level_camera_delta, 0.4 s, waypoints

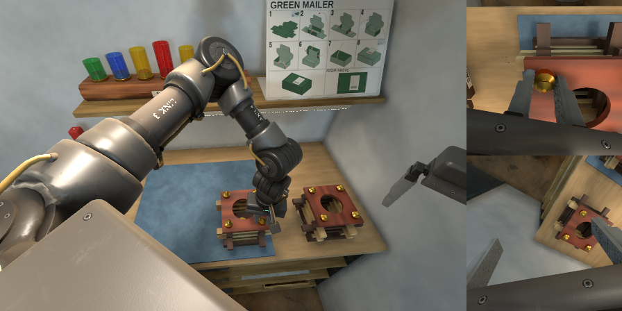R 319 294 137, 0 100 0, -73 0 68, 110. L 95 594 284, 0 100 0, -99 0 15, 25. Base. Head 32 46. Camera 762, 0 72 70, 100 0 0

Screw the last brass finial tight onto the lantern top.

R500500500 L500500500500460500515 B500500500
